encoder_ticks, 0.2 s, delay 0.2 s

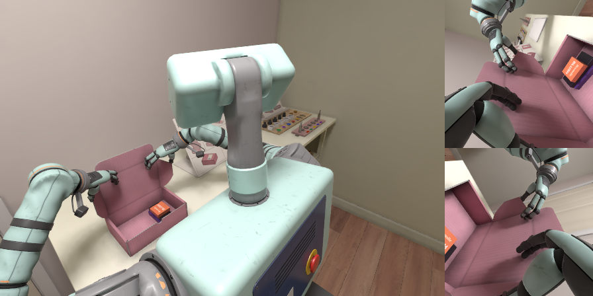R joints 53 50 -25 116 89 -75 -4, 525 -103 189, 47 11 -88, 20 95 23, 68, tips 11 -2 104, 18 79 106, 4 78 105. L joints 50 42 -19 115 90 -85 -4, 525 96 190, 46 -12 -88, -18 96 -23, 67, tips 10 2 104, 18 -79 106, 5 -78 105. Torso joints 219. Base. Camera -116 245 632, 60 -65 -47, -73 -68 0
2646,2614,1761,3372,3060,1195,2007,68,11,-2,104,18,79,106,4,78,105,2621,2521,1834,3361,3070,1082,1999,67,10,2,104,18,-79,106,5,-78,105,219,0,0,2048

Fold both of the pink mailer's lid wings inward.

2682,2590,1714,3423,2937,1147,2214,67,14,0,104,18,79,106,4,80,105,2656,2494,1774,3419,2931,1032,2222,68,16,0,105,18,-79,106,2,-81,105,219,0,0,2048
